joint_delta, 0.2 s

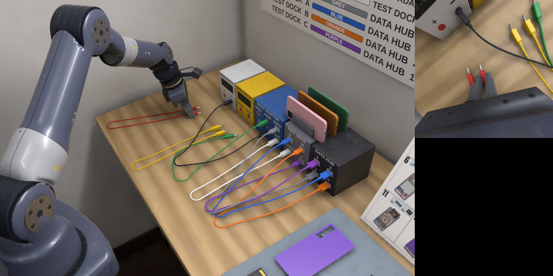R joints -19 63 60 -20 50 73, 653 144 15, 22 -20 -95, -66 -75 1, 10. Torso joints 488. Camera -18 -600 771, 53 54 -66, 65 -75 -9

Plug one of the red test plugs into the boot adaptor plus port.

R504482505510512477490
